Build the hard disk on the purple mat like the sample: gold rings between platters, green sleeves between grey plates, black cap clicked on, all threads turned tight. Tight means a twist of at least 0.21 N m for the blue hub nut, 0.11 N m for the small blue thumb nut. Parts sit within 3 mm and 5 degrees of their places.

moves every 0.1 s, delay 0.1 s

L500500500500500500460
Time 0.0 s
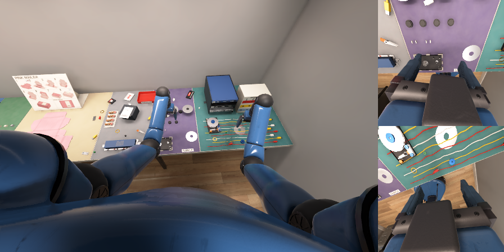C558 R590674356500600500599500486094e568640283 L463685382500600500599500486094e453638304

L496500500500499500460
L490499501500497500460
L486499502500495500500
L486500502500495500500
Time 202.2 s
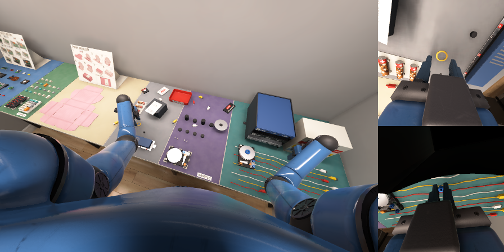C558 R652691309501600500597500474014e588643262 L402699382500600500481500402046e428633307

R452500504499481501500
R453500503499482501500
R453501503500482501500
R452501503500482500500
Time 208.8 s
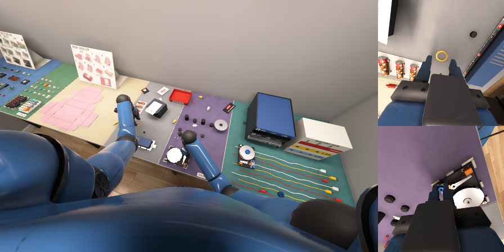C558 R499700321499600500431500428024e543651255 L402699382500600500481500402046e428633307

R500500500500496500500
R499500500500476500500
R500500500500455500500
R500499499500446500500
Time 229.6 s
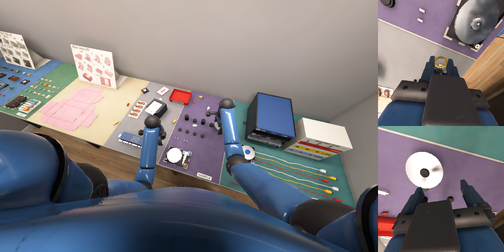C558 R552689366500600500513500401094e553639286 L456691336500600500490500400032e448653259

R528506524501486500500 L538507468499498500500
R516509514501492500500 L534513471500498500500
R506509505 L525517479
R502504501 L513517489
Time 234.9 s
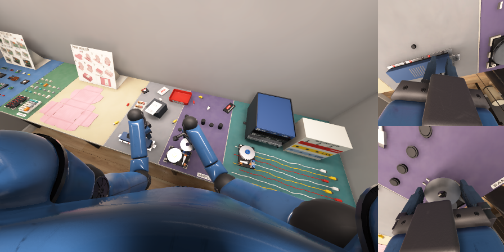C558 R498691334501600500559500419093e537647266 L429690349501600500573499431026e443651273

R457510473500494501500 L468500520500483501500
R468513479500495501500 L472500518500485500500
R483515489 L478499514500488500500
R494513496 L487499509500492501500
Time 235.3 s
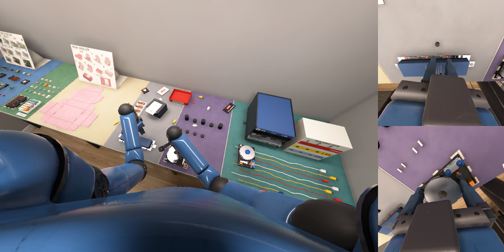C558 R481694323501600500566500425093e532647263 L416691357501600500587499451026e438648283

hold
R501500500500500500500
R501499500
hold
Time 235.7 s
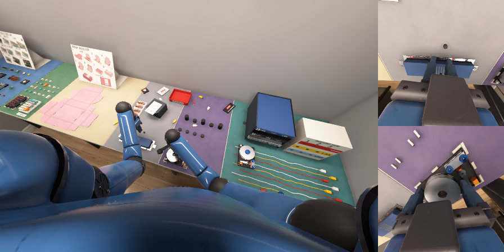C558 R479698322500600500566500425093e532647262 L412690359500600500591500458026e437647285

L499500500
hold
hold
hold
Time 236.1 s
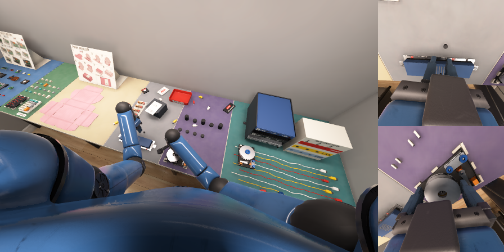C558 R479698322500600500566500425093e532647262 L412690359500600500591500458026e437647285

R500504500
R499508500
R500507500
R500504501
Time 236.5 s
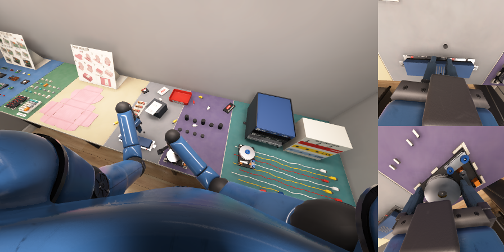C558 R479700322500600500566500425093e532647263 L412690360500600500591500458026e437647285

R500502500
hold
hold
R500500500500500500510
hold
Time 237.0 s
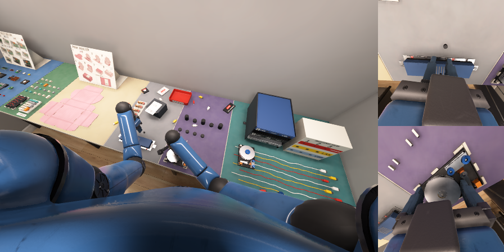C558 R479701322500600500566500425093e532647263 L412690360500600500591500458026e437647285

R501499501 L502501502
R503496502 L505502505500498500500
R504489503 L507509508500496500500
R504483501 L509521511500495500500
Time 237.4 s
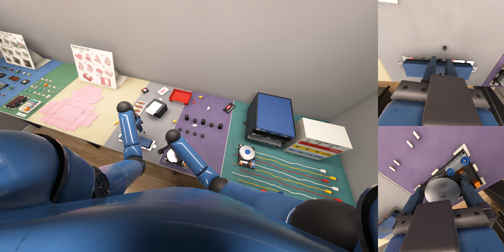C558 R480700323500600500566500425094e532647263 L413691361500600500591500459026e437647286

R513481497500496500500 L508524510501495500500
R530482492500490500500 L504518505
R544487489500486500460 L501510501
R551493486500483500460
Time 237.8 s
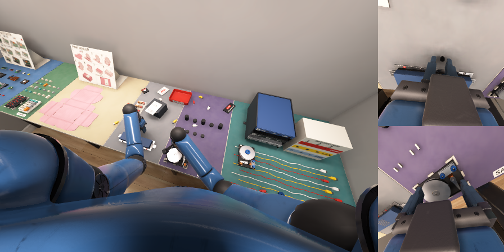C558 R489692320500600500573500432094e536649260 L416700364500600500593500465026e438646287

R553498485499482499460 L501500499500500500500
R553500486499482499500
R553501487500483499464
R553501486500483499500 L499500500
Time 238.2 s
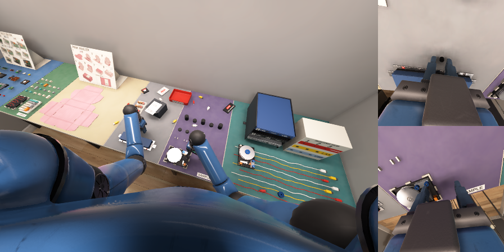C558 R511691315500600500589500454058e548653249 L416701364500600500593500465026e437646287

R553500485500482499500
R553500485500482500500
R553501485500482500500
R553501485500482499500
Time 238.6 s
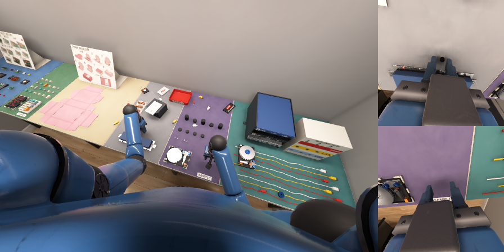C558 R537691308499600500598501482044e555653233 L416701364500600500593500465026e438646287

R553501485500482499500
R553500484500482499500
R553500483500483499500
R552501482500483499500
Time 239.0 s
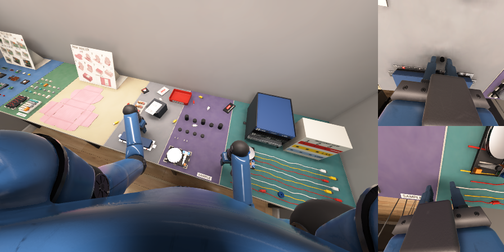C558 R560691300499600500600501508044e553652223 L416701364500600500593500465026e438646287

R552501481500482499500
R552500481500482498500
R552500480500482498500
R551501478500482499500
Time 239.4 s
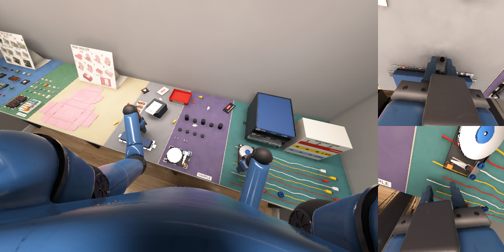C558 R580691293499600500595500532044e548652222 L416701364500600500593500465026e438646287

R551501477499482499500
R550501476499483499500
R549500474500483499500
R548500471500482499500
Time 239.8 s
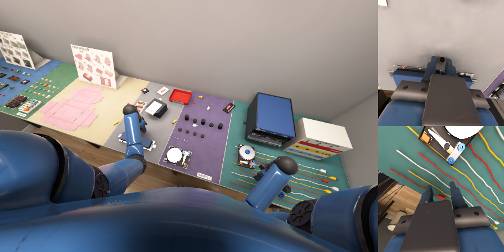C558 R601691283499600500583500555044e545653229 L416701364500600500593500465026e438646287

R547501469499482499500
R545503467499482499500
R541508467500483499500
R537517470500484499500
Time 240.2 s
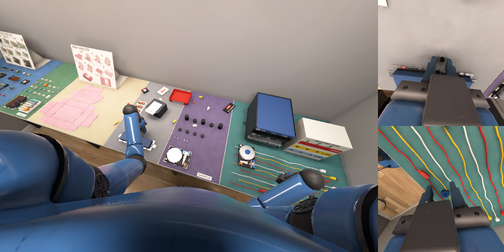C558 R622692267499600501563500577044e551653237 L416701364500600500593500465026e438646287

R527522478499488499500
R514521489499494499500
R505514497
R501506499
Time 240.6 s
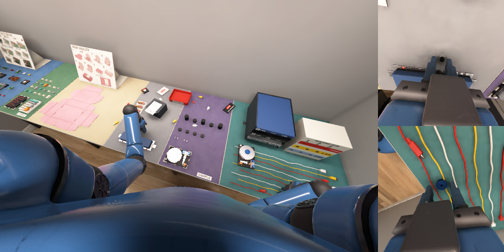C558 R630700262500600500554500584044e554653238 L416701364500600500593500465026e437646287

hold
R500500500
hold
hold
L502503499
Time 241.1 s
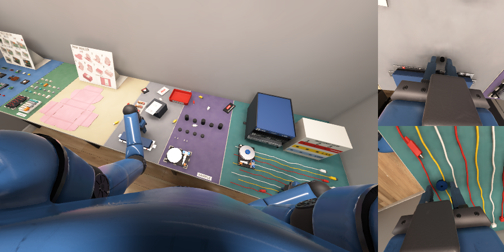C558 R630701261500600500554500584044e554653238 L416701364500600500593500465026e438646287

L503507498
L502506498
L501504499
L500504500
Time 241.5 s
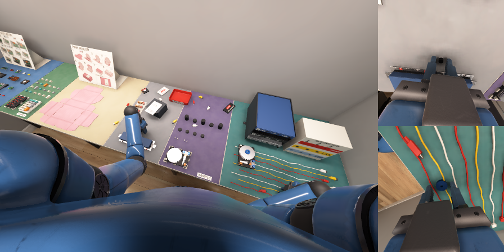C558 R630701261500600500554500584044e554653238 L416703364500600500593500465026e438647286

L500505500
L500504500
hold
hold
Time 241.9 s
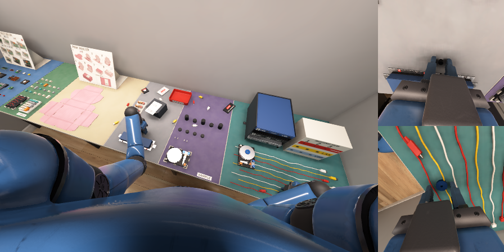C558 R630701261500600500554500584044e554653238 L416705364500600500593500465026e438647286

L500499500500500500481
hold
hold
hold
hold
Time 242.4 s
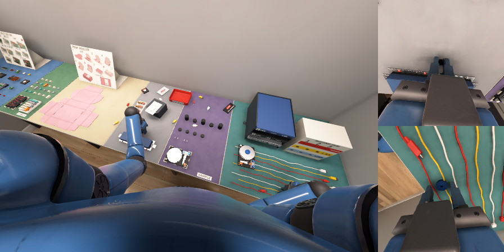C558 R630701262500600500554500584044e554653238 L416705364500600500593500465013e438647286

hold
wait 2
R501503500 L501489499
R502507500500501500500 L503478498
R502506500 L514472492
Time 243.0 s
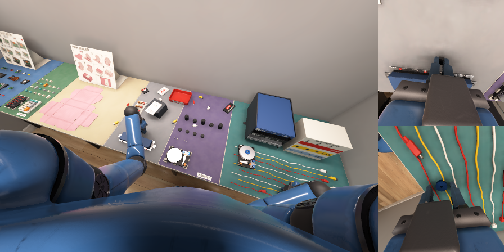C558 R630702262500600500555500584044e554653238 L417700363500600501593500465012e438647286

R501504500 L526471484
R500505500 L536478477
R500506499 L543488473499499500500
R500504499 L545496471
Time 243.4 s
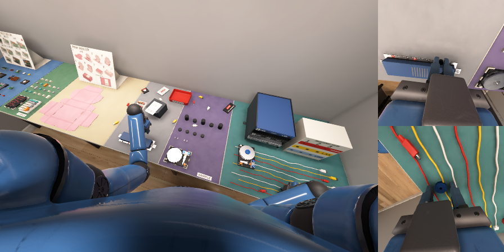C558 R630704262500600500555500584044e554653238 L429691356500600501594501465012e442649280

R500501500500500500478 L545499471
L546501471
R499500500 L546501471500499499500
L546500471
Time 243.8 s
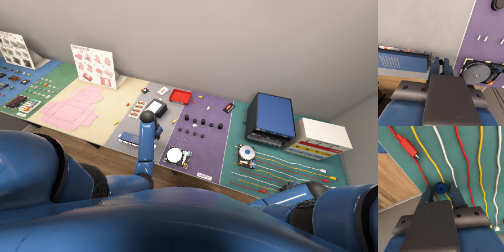C558 R630705262500600500555500584043e554653238 L451691342499600500594501466012e448653264

L546500471
L546501472499499499500
L546501472
L546501472
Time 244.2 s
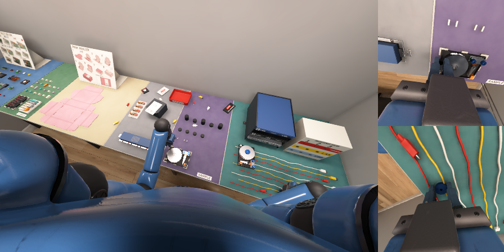C558 R630705262500600500555500584030e554653238 L471691329500600500594500467012e448653256

R500500500500500500490 L545502471
L543507473500499499500
L538511476
L525514485
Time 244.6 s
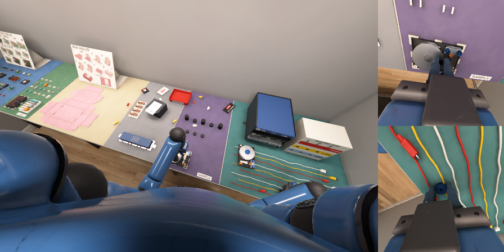C558 R630705262500600500555500584029e554653238 L489693318500600500595500468012e447653253

L512515493
L504510498
L501503500500500500500
hold
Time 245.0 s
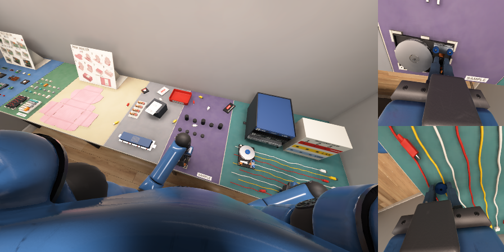C558 R630705261500600500555500584029e554653238 L493697316500600500595500468012e447653252

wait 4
L500501500
L500503500
L500506499
L500507499
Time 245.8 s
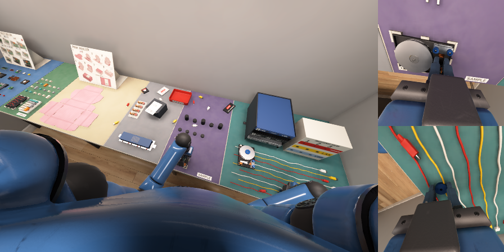C558 R630705262500600500555500584029e554653238 L493698316500600500595500468012e447653252

L500505500
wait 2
L500501500500500500510
L500501500500500500507
hold
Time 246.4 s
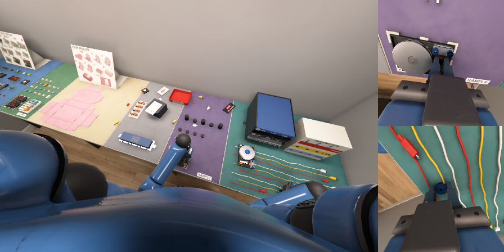C558 R630705262500600500555500584029e554653238 L493700316500600500595500468012e446653252

hold
hold
hold
L500498500
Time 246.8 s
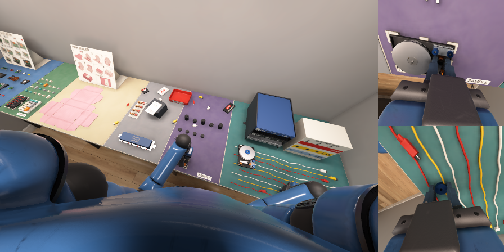C558 R630705261500600500555500584029e554653238 L493700316500600500595500468019e446653252

L500495500
L500492500
L500492500
L500494500
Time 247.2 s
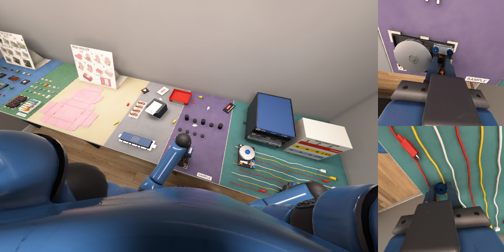C558 R630705262500600500555500584029e554653238 L493698316500600500595500468019e447653252

hold
hold
L500500500500500500481
hold
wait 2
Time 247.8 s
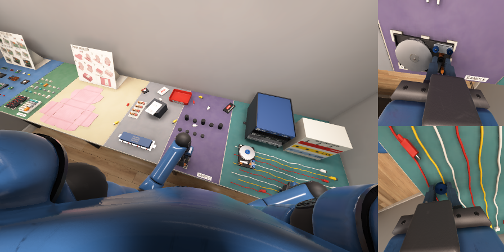C558 R630705262500600500555500584029e554653238 L493697316500600500595500468012e447653252

hold
hold
hold
L500503500
L500506500
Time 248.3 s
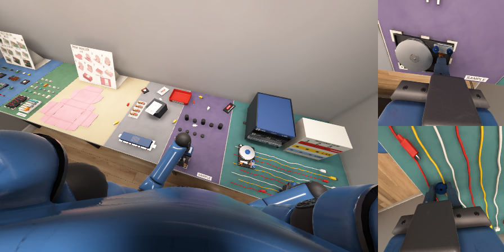C558 R630705262500600500555500584029e554653238 L493697316500600500595500468000e447653252

L500507500
L500507500
L500509500
L500512500
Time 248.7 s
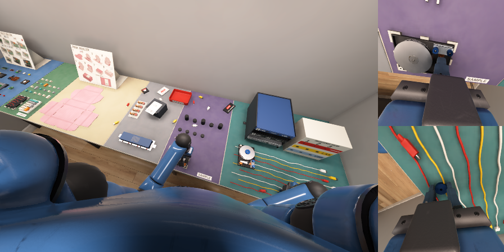C558 R630705262500600500555500584029e554653238 L493699316500600500595500468000e447653252

L499515500
L500516500
L500517500
hold
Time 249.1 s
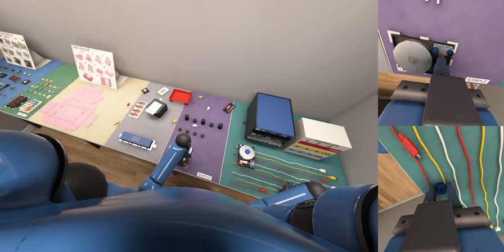C558 R630705262500600500555500584029e554654239 L493699317500600501595500468000e447654253

L500501502500500500510
L500501502500500500505
L501502502
hold
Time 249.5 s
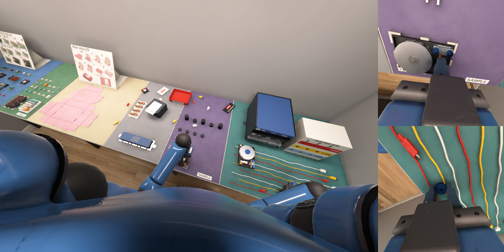C558 R630705261500600500555500584029e554653238 L493699316500600501595500468000e447653252

hold
hold
L500504501499500500500
L500506500
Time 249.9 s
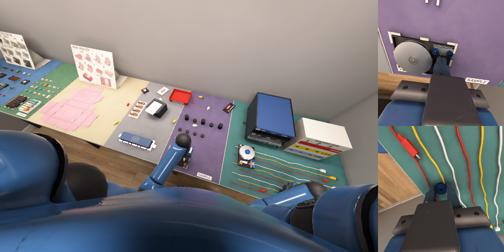C558 R630705262500600500555500584028e554653238 L493699317500600501595500468000e447653252

L500509500
L500511500
R500501501 L500514500
L500516500
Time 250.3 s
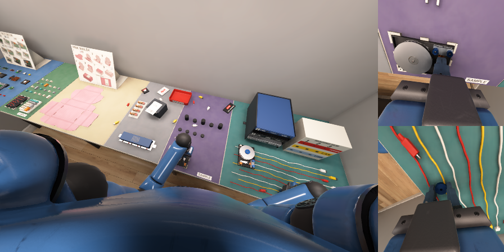C558 R630705262500600500555500584028e554653239 L493699317500600501595500468000e447653253

hold
hold
R500490502 L499508500
R498479504499499500500 L499500500
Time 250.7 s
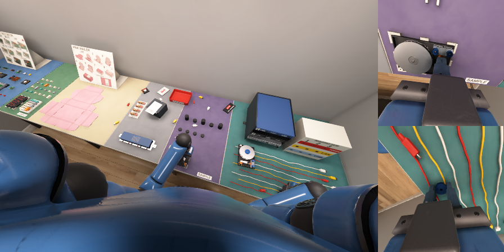C558 R630705262500600500555499584028e554654239 L493699318500600501595500468000e447654254

R488471511500494500500 L498491500
R476469518500488500500 L494483501500499500500
R467477524500484500500 L478481503500495500500
R461488528500482501500 L461484505500490500540
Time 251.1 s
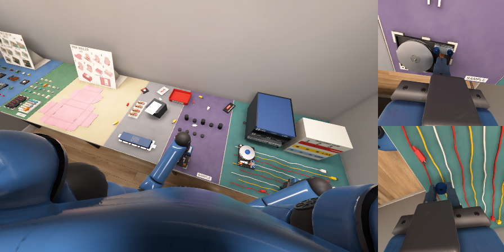C558 R623693267501600500544500590028e550653236 L490694317500600500595500469000e446653252

R458496529500481501500 L452491506500487500540
R456500529501481501500 L449496507500486500540
R455501527501482501500 L448499507500486500540
R454501525501482500500 L447500507500486501540
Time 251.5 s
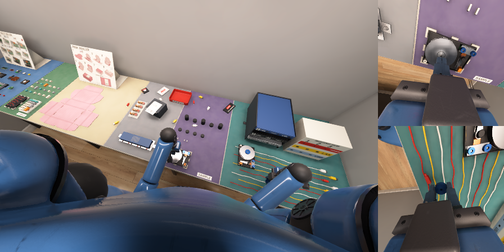C558 R607691278501600500521500598028e546653231 L473691319501600500599499486003e445653247

R454501523501481500500 L447500507500486501540
R452501521500481501500 L447500507500485501540
R451501520500481501500 L446500508500485501540
R451501519500481501500 L446500508500486501534
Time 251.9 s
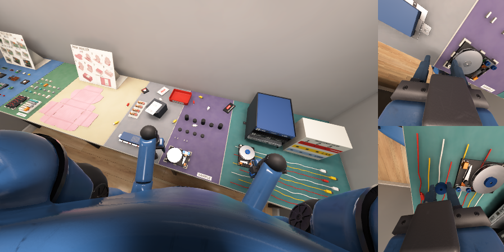C558 R587691288501600500493500600028e545652223 L450691323501600500600499508060e447653246

R451501518500482501500 L447500508500486501500
R451501517500482501500 L449500508500487501500
R450501516501481501500 L458500506500489501500
R450500516501481501500 L470500504500492501500
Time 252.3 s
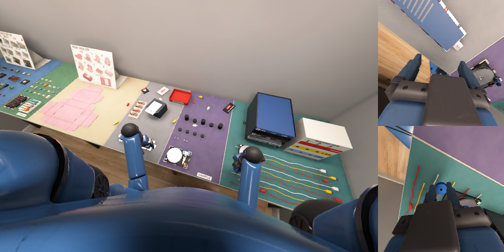C558 R566691296501600500466501594028e551652220 L427691326501600500596499528094e448653252

R450500515500482501500 L484500502500496501500
R450501514500482501500 L495500501
R449501514500481501500
R449501514500481501500
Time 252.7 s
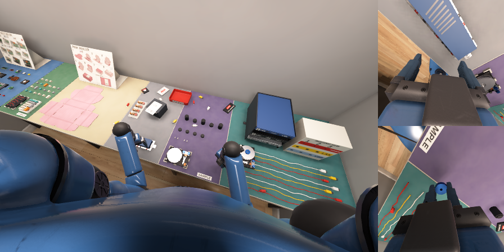C558 R541691303501600500438500578028e556653229 L419691327500600500594500535094e447653255

R449500514500481501500
R449500513500481501500
R448500512500482501500
R448501512500482501500
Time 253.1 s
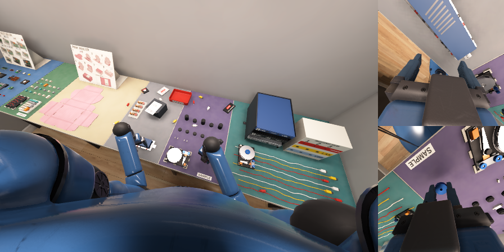C558 R522691308501600500420500560028e554653238 L419691327500600500594500535094e447653255

R448501513500481501500
R449500513500481501500
R449500512500481500500
R449501512500482500500
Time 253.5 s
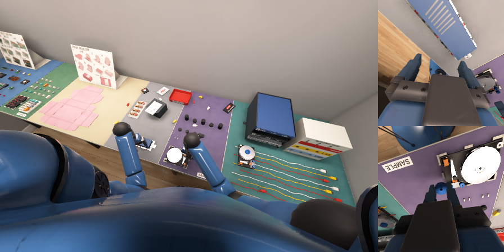C558 R500691313500600500407500536028e545652250 L419691327500600500594500535094e447653255

R451505511500483501500
R457509510500484501500
R472512507500490501500
R487512503500496501500
